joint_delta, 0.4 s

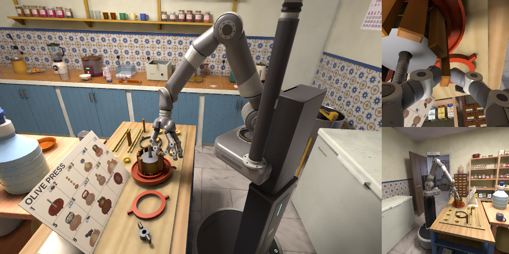R joints -48 20 -12 126 31 51 140, 328 349 174, -25 34 -91, -88 -47 6, 6, tips 0 -16 175, 30 95 176, 0 14 177, -30 95 176. Torso joints 809. Base. Camera -355 738 758, 66 -56 -49, -63 -77 3

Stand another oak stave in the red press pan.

R506518507504526479481494t500514494i500501500m500478490r500500500 B500500500
